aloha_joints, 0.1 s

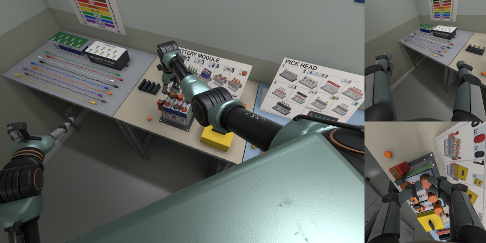R joints 50 -4 41 -3 -91 68, 652 -193 164, 0 0 -100, 44 -90 0, 12, tips 0 -15 144, 12 13 145, -12 16 147. L joints -13 17 136 0 -55 92, 530 283 348, 93 4 -37, -5 -97 -25, 126, tips 0 75 145, 12 -74 147, -12 -74 147. Torso joints 935. Base. Camera 115 -25 801, 47 -20 -86, -39 -92 0
[-0.226, 0.301, 2.369, 0.003, -0.953, 1.609, 1.00, 0.000, 0.075, 0.145, 0.012, -0.074, 0.147, -0.012, -0.074, 0.147, 0.880, -0.078, 0.707, -0.053, -1.588, 1.178, 0.10, 0.000, -0.015, 0.144, 0.012, 0.013, 0.145, -0.012, 0.016, 0.147, 0.935, 0.000, 0.000, 0.000]

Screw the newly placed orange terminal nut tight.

[-0.224, 0.299, 2.368, 0.003, -0.955, 1.607, 1.00, 0.000, 0.075, 0.145, 0.012, -0.074, 0.147, -0.012, -0.074, 0.147, 0.871, -0.078, 0.719, -0.055, -1.593, 1.012, 0.07, 0.000, -0.014, 0.144, 0.012, 0.012, 0.145, -0.012, 0.015, 0.147, 0.935, 0.000, 0.000, 0.000]
